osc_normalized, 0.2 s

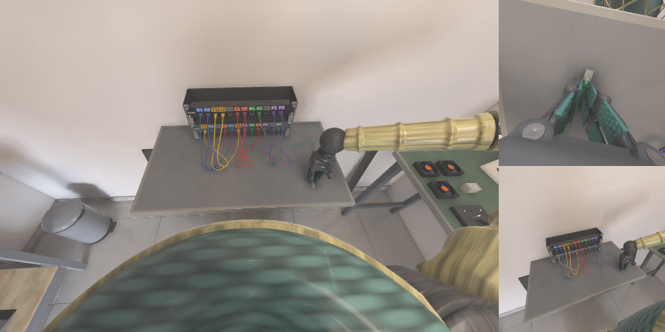R 527 -305 18, 0 0 -100, 13 99 0, 11. Base. Head -3 54. Camera 123 -4 676, 59 -3 -81, -5 -100 0

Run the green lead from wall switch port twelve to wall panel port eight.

[0.000, 0.002, 0.078, -0.003, 0.005, -0.082, 0.99, 0.000, 0.000, 0.000, 0.000, 0.000]
